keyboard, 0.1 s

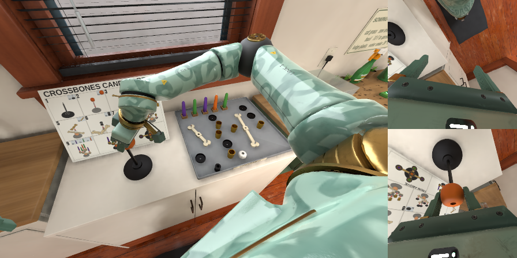R -218 367 280, -47 88 10, -21 -1 -98, 51. L -348 289 -13, 0 100 0, -45 0 -89, 110. Base. Head -37 48. Camera 551, 0 74 67, 100 0 0

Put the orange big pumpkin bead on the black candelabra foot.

R> a3 f4 w2 x6
